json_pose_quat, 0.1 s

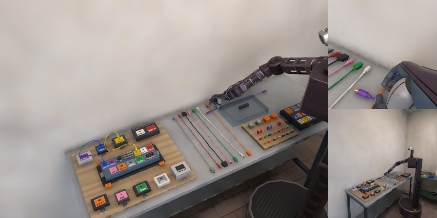R 624 19 37, 16 47 -87, 95 -31 1, 8, tips 15 24 91, 15 54 92, 5 36 63, -8 34 55, -18 33 50. Base. Camera -122 1307 1311, 51 -56 -65, -77 -63 -6
{"arm": {"position": [0.624, 0.019, 0.037], "rotation": [0.150, -0.780, -0.570, -0.210], "gripper": 0.008, "thumb": [0.015, 0.024, 0.091], "index": [0.015, 0.054, 0.092], "middle": [0.005, 0.036, 0.063], "ring": [-0.008, 0.034, 0.055], "little": [-0.018, 0.033, 0.050]}, "base": [0.000, 0.000, 0.000]}

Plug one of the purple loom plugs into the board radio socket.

{"arm": {"position": [0.629, 0.031, 0.017], "rotation": [0.149, -0.784, -0.566, -0.209], "middle": [0.005, 0.036, 0.062]}}
